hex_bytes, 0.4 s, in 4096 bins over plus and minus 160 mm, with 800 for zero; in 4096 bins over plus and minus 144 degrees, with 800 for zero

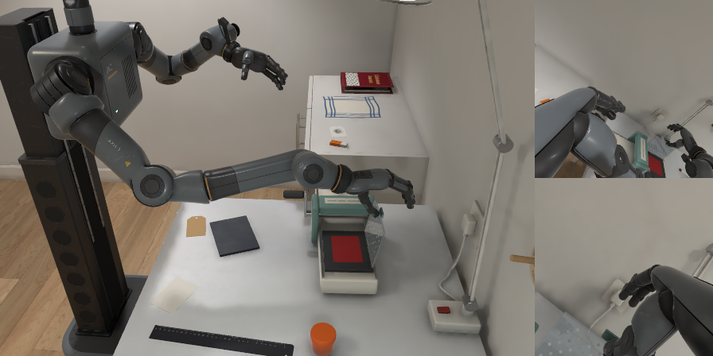R 270 628 887, 53 85 1, 85 -53 1, 61, tips 17 8 123, 27 85 125, 6 86 125, -16 86 121. L -21 451 1276, 25 34 -91, -93 -18 -32, 96, tips 17 13 122, 29 -106 124, 6 -107 125, -18 -107 121. Camera 1574, -1 53 85, 100 2 0

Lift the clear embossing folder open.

80181B84780B8027FF5EC8008008008008008008008008008008008008007FF7FF800800800000800800800800800800800800800800800800
